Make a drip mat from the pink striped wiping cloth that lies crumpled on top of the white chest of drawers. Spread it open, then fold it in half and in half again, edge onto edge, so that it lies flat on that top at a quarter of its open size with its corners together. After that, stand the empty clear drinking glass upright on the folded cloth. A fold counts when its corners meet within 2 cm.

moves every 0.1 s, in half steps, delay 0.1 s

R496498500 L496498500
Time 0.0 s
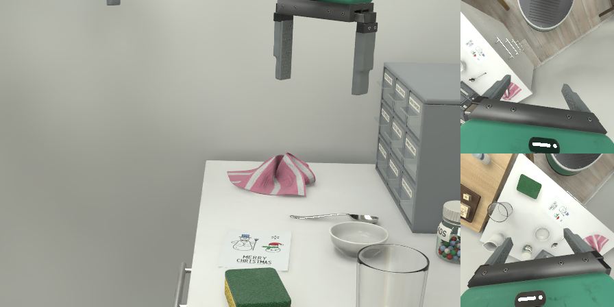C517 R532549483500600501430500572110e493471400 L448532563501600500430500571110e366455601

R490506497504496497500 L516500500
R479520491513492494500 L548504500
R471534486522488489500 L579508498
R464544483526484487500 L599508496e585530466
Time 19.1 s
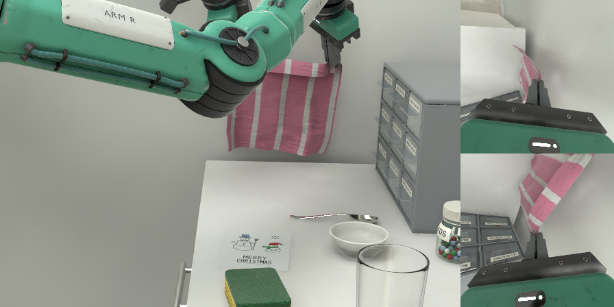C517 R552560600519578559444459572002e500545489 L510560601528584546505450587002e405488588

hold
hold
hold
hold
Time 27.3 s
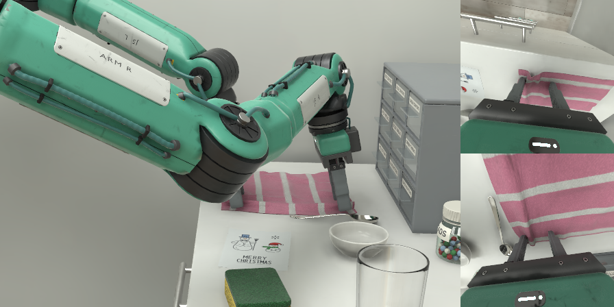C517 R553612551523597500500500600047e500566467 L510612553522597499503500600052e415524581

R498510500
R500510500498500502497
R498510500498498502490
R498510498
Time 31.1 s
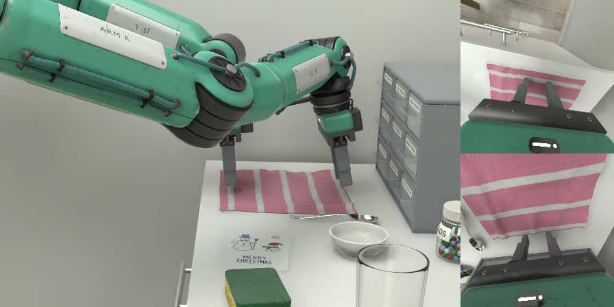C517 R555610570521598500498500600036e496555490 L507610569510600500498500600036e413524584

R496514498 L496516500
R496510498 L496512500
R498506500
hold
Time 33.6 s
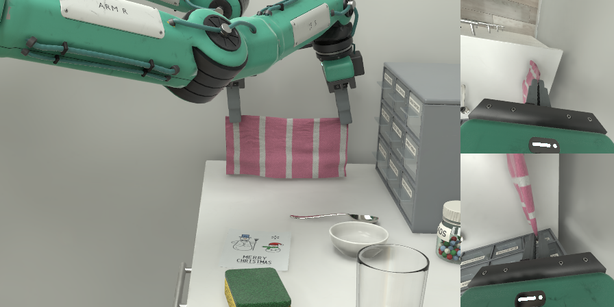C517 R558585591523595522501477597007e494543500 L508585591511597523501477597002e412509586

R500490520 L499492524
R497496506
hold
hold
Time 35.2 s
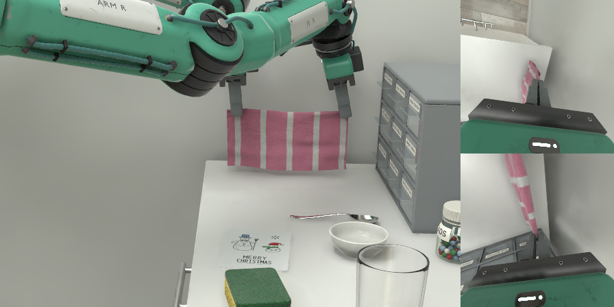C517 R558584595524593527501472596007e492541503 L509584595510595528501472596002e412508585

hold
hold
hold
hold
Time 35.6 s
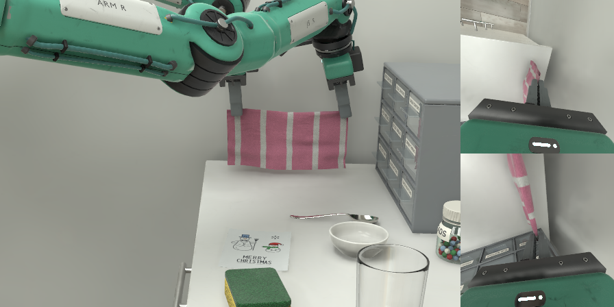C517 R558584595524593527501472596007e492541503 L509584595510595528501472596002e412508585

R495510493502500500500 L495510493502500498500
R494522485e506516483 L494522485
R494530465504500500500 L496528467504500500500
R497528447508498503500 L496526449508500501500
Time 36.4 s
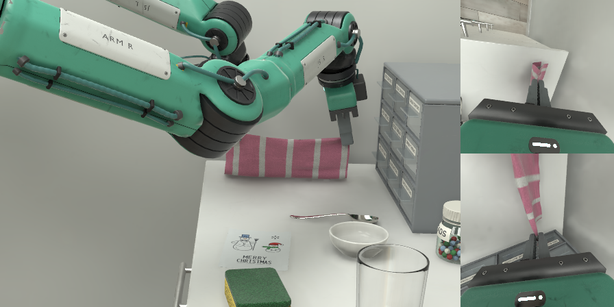C517 R558593580523591535501464593007e498557483 L509593581511593535501464593002e415511580

R496538449510498503500 L497538447510500499500
R498542451512500501500 L496542451510500501500
R496546455512500501500 L498544455510500501500e515558464
R495548459510500501500 L497546459510500499500e510568469
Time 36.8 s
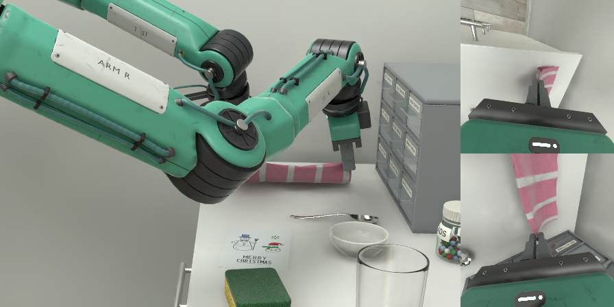C517 R558602569522588542501457590007e499567469 L509602570510590542501457590002e419517573

R498538471506500501500 L495538473508500499500e507550473
R496524483504498500500 L496524483e505528478
R497510492 L497510492e504520486
hold
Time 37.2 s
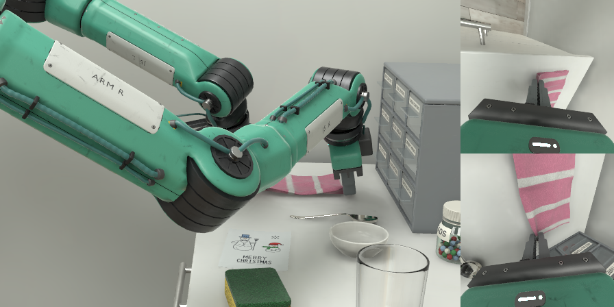C517 R558610564521586546500453588007e497572460 L508610564510588546501453588002e421527568

L496498500
hold
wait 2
R498496502
R498496504
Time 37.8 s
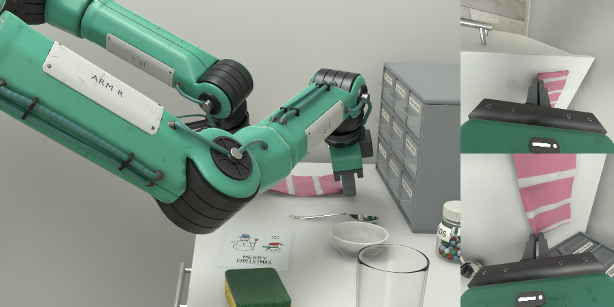C517 R558610563521586546500453588007e497573459 L508610564510588546501454589002e421527568

hold
hold
hold
R498496500500500500517 L496498500502500500522
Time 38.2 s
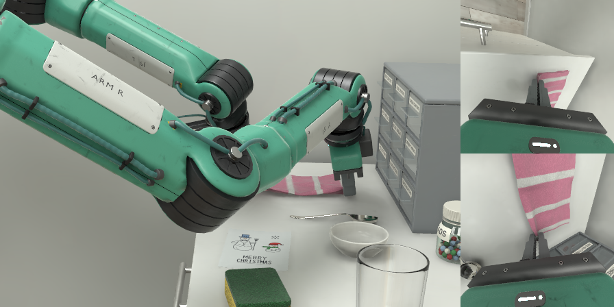C517 R558610564521587546500453588007e497572460 L508610564510588546501454589002e421527568

L496496500
R496494500
R496494498 L496494500
R497484494 L491484495
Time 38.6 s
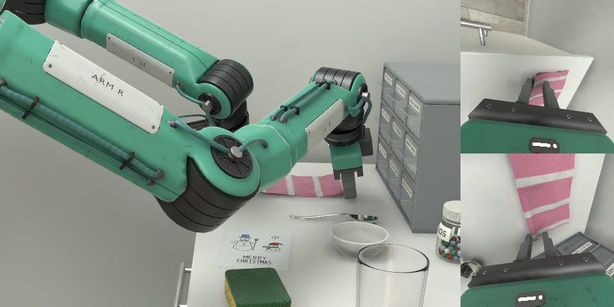C517 R558609564521587546500453588024e497572460 L508610564510588547501453588024e421527568

R497472490 L485472490
R498458486 L480460485
R498454484 L478454483
R498468488 L485468488
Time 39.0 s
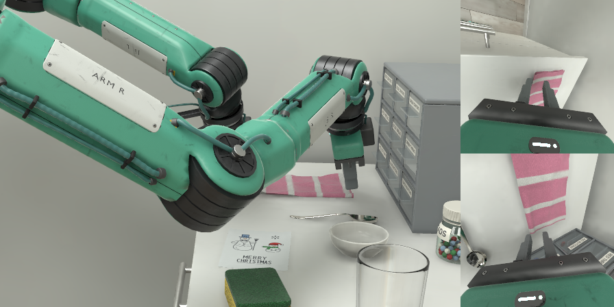C517 R558603561521587546500453588024e499571458 L505603562510588547501453588024e420523571

L492488497
hold
hold
R492496501498494500516 L494498499496500500540
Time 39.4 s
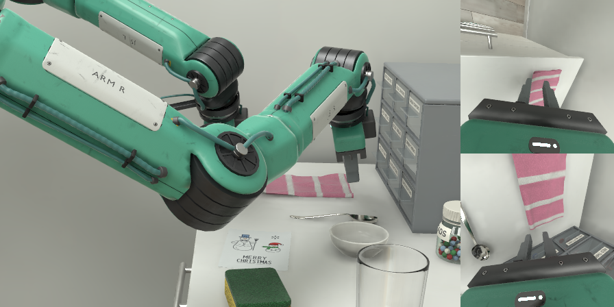C517 R558601560521587546500453588024e499570457 L504601561510588547501453588024e419520572

R488494500496484501500 L492496501494500499540
R484492502492474503500 L491494505492500501540
R479492503490468503500 L491492505490500503530
R477494503488464502500 L489492505490498503500
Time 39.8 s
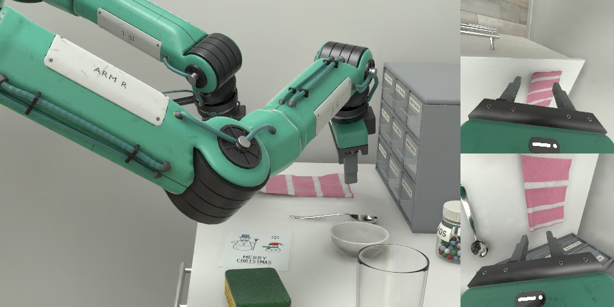C517 R555600561513589544488457590040e500569458 L503600561510590543501457590078e418519575

R477492503488464502500 L487494504490498501500
R477492503488464500500 L487494504490500501500
R477492503488464500500 L489492505490500503500
R477492503488464500500 L490494503490500503500
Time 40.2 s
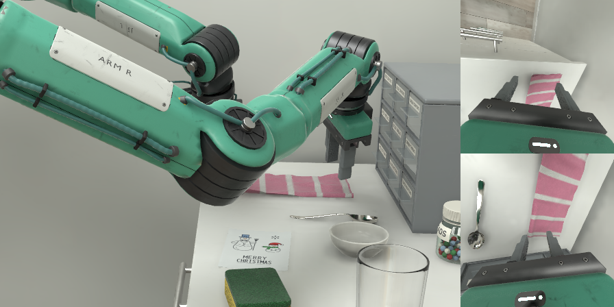C517 R551600562501593538464465587040e502565462 L501599562508593535501464593080e416519579

R477492503488464499500 L489494505490500503500
R477492503488464499500 L487494504488500502500
R477492503488466497500 L487492504488498502500
R477492503488466497500 L489494505490498503500
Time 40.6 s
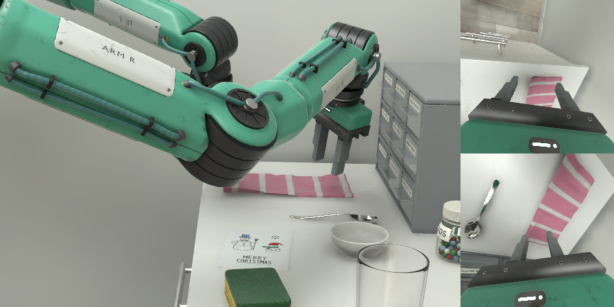C517 R547598563493596529442473576040e502561468 L500598563506596527502472596080e414519583

R475494503488464497500 L490492503490500501500
R477492503491464495500e503478525 L489494505490500501500
R477492503491464495500 L487492506490500503500
R478492501489464495500 L487492504490500503500
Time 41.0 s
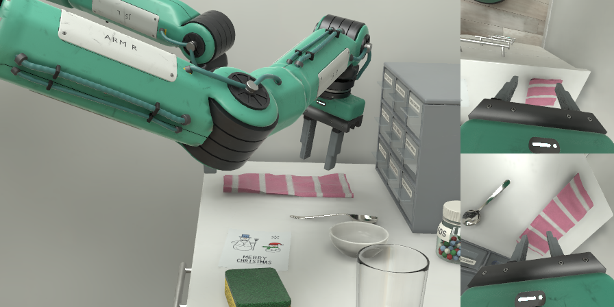C517 R542598564490598519422480560040e503557472 L498597564504598520501480598080e412519587

R477492503489464493500 L489492505488498502500
R477492503491464493500 L489494505488498502500
R477492503493466493500 L489494505490500503500
R477492503491464491500 L490494503490500503500
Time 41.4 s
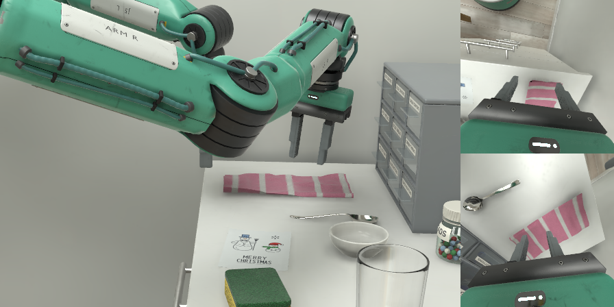C517 R538596564491599509408488538040e503554475 L496596565502599511501489599080e410520590

R477494503491464491500 L489494505490500501500
R475492503493464491500 L487494504490500501500
R477492503495466491500 L487494504490498503500
R484494502497474492500 L490494503492498503500
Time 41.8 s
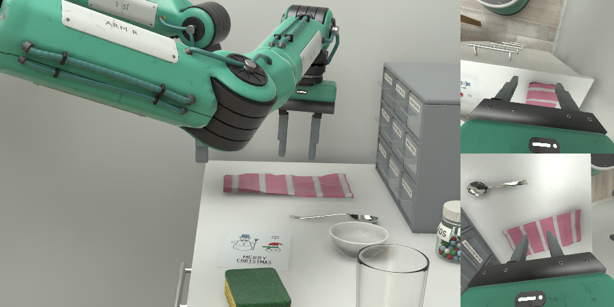C517 R533595565497600502401497512040e503553477 L494595566501600504501496600080e407521593

R488496502497482494500 L494496501494500501500
hold
hold
hold
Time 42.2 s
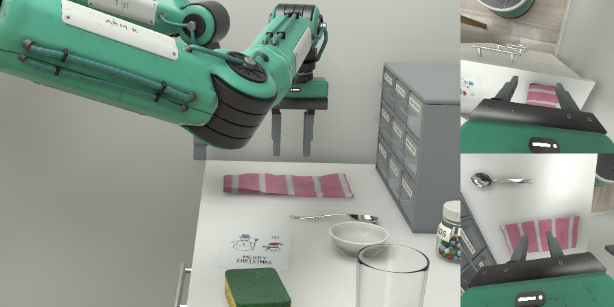C517 R532595566500600500400500501040e503552478 L494595567500600500501500600080e406522594

R496520498
R494544497500502500500
R494564499500504500500
R496566500500504500500
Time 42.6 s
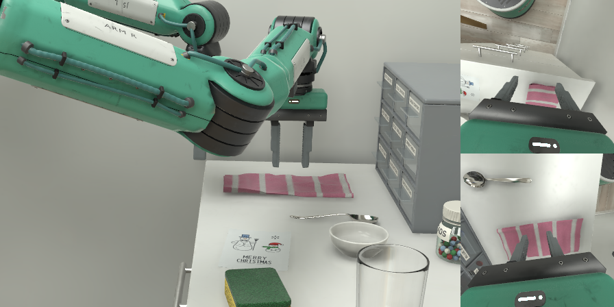C517 R531602565500600500400500502040e502555477 L494595567500600500501500600080e406522594

R496550500
R496530498
R496518498 L496496500
R498514498e497500506
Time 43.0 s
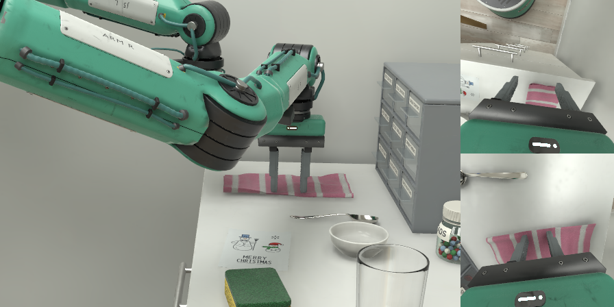C517 R531612565500600500400500503040e500559477 L494595567500600500501500600080e406522594

R498508500e499496506
hold
R498508500500502500500
hold
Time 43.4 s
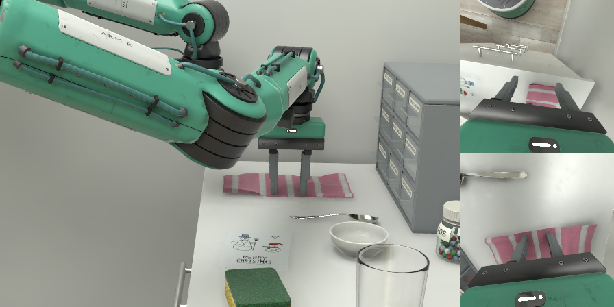C517 R531612565500600500400500503040e500559477 L493595567500600500501500600080e406522594

hold
R503508521
R507506539498498498500
R504506533498484498500
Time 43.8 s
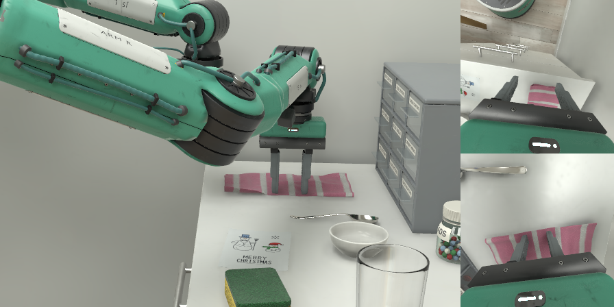C517 R532613568500600500400500504040e499558479 L493595566500600500501500600080e406522594

R500506512500470500500
R500508500500452500500
R499506496500436500500
R499506496498428500500
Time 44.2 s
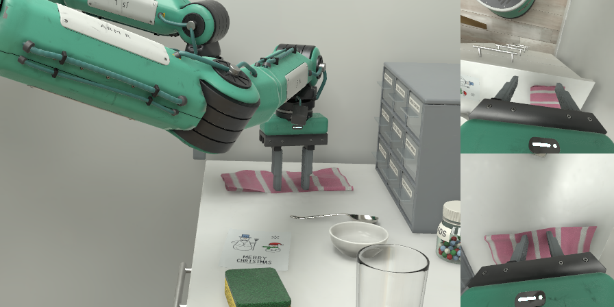C517 R532613571500600500403500477040e498556484 L493595567500600500501500600080e406522594

R498506498498428500500
R496506498500428500500
R496506498500426500500
R496506498498426500500
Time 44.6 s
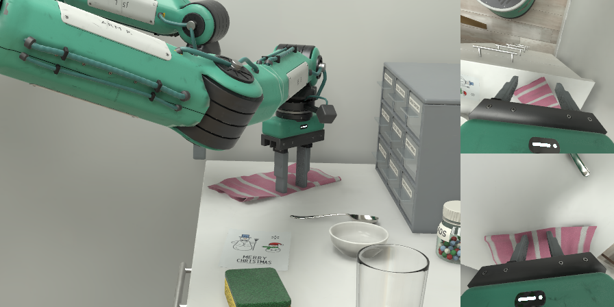C517 R532613571500600500428500431040e499555484 L493595567500600500501500600080e406522594

R498506498498428502500e501488508
R498506498498428502500
R496508498498430500500
R494508497500442500500
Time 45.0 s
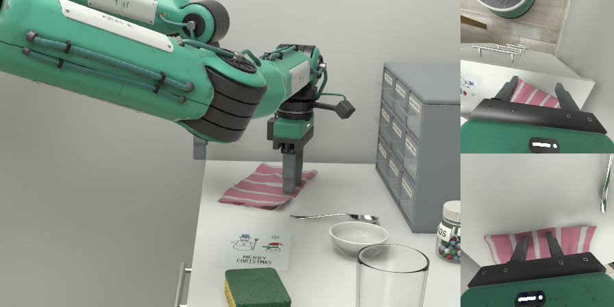C517 R533613571500600500474500404040e500552484 L493595567500600500501500600080e406522594

R496506498498458502500
R498506498498478502500
R496508498498492500500
hold
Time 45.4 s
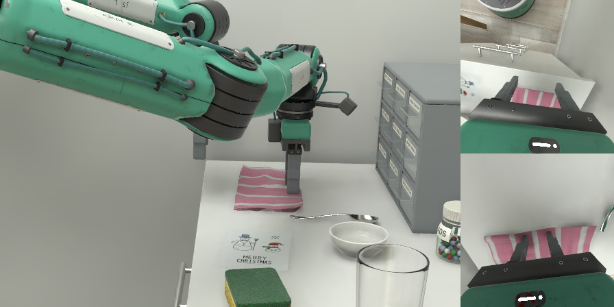C517 R533613571500600501499501400040e500552483 L493595567500600500501500600080e406522594

hold
L512506503499502494500
L527512509500502486500
L545520514499504476500
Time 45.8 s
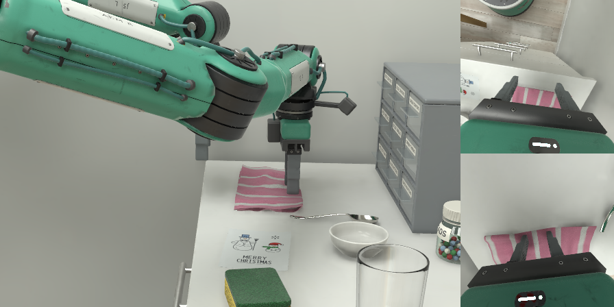C517 R532613571501600501499501400040e501552483 L495596567503600500502500600080e406522594

L559526515500506470500
L564530518498506468500
L563528516498504468500
L547520514499504474500
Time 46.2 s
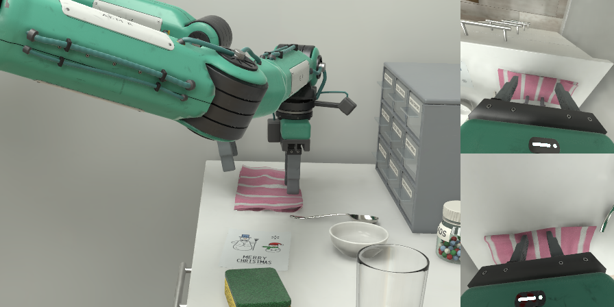C517 R533613571501600501499501400040e501552483 L508601571524597498505501600080e406528593

L531512510500504482500
L513506506
L504500500
hold
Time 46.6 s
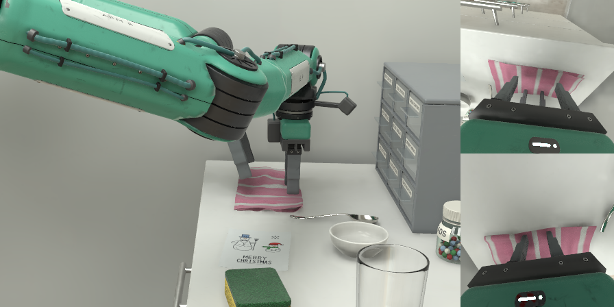C517 R532613571501600501499501400040e501552483 L514604572534594498507500600080e406532592

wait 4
L498500500
hold
hold
hold
L498516500500496500460
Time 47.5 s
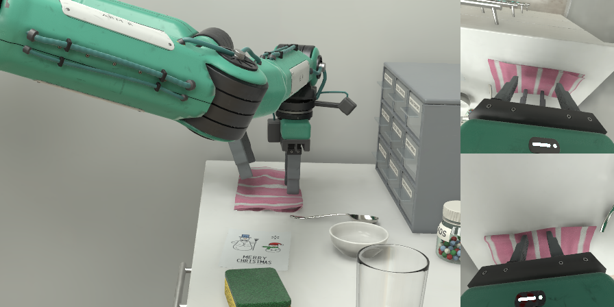C517 R532613571501600501499501400040e501552483 L514604572534594498507500600080e407532592

L498534500500494500500
L498536500500496500500
L498524500
L498516500500498498500
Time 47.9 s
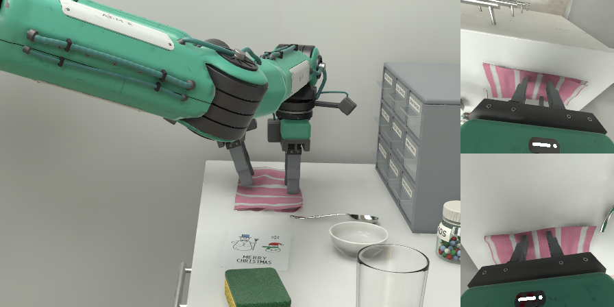C517 R533613571501600501499501400040e501552483 L515610572534594498505500600040e407535591

L496512500
hold
L496510500
hold
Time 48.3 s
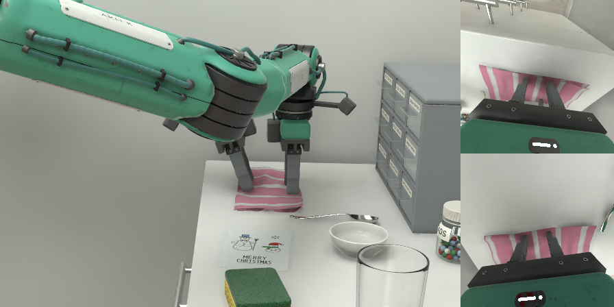C517 R532613571501600501499501400040e500552483 L515611572535594499504500600040e407536590

hold
R498506498498500502490 L494510499500500502490
R500506498498500502490 L494510499500500502490
R498506498498500500490 L496510501500500502490
R496506498498500500490 L498510500500500502490
